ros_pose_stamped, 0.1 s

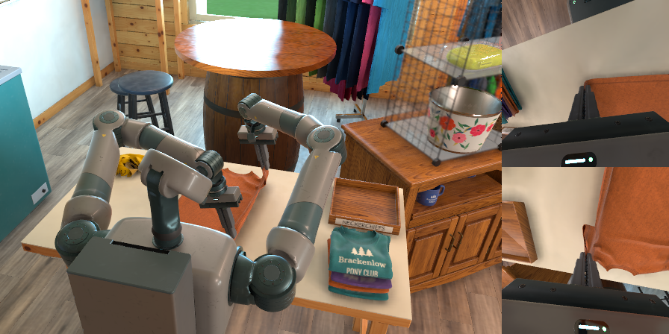R 724 -94 128, 16 -19 -97, 10 98 -17, 3. L 420 -49 51, -2 -27 -96, 6 96 -28, 3. Base. Camera -658 -340 1045, 82 18 -55, 23 -97 2
right_pose: {position: {x: 0.7238, y: -0.0943, z: 0.1282}, orientation: {x: 0.040, y: 0.991, z: -0.091, w: 0.086}}
right_gripper: {position: 0.0031}
left_pose: {position: {x: 0.4204, y: -0.0495, z: 0.0508}, orientation: {x: -0.030, y: -0.990, z: 0.139, w: 0.005}}
left_gripper: {position: 0.0027}
base: {forward: 0.0000, left: 0.0000, turn_left: 0.000}

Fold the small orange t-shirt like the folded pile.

right_pose: {position: {x: 0.7254, y: -0.0618, z: 0.1339}, orientation: {x: 0.043, y: 0.987, z: -0.118, w: 0.105}}
right_gripper: {position: 0.0026}
left_pose: {position: {x: 0.4205, y: -0.0387, z: 0.0534}, orientation: {x: -0.029, y: -0.985, z: 0.172, w: 0.005}}
left_gripper: {position: 0.0019}
base: {forward: 0.0001, left: 0.0000, turn_left: 0.000}
